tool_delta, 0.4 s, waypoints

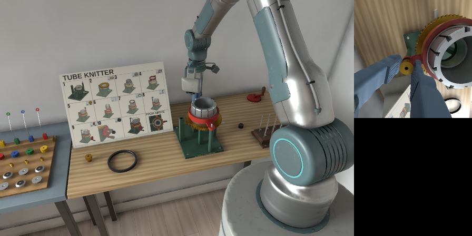R 64 576 905, 0 100 0, -26 0 -96, 24. Base. Camera 727, -2 60 80, 100 3 0

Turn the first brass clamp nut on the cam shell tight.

R497500499500500536477 B500500500
